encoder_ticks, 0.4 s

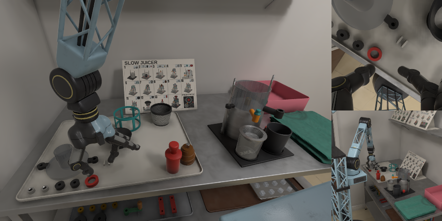R joints -38 40 8 111 -11 30 115, 496 427 80, -1 -1 -100, 48 -88 1, 48, tips 0 -37 176, 30 123 158, 0 35 178, -30 122 159. Torso joints 581. Camera 83 333 500, 83 -24 -51, -28 -96 1
1616,2500,2140,3316,1927,2391,3352,48,0,-37,176,30,123,158,0,35,178,-30,122,159,581

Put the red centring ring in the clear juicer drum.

1578,2544,2129,3274,1934,2380,3379,48,0,-37,176,30,125,156,0,35,178,-30,125,156,581
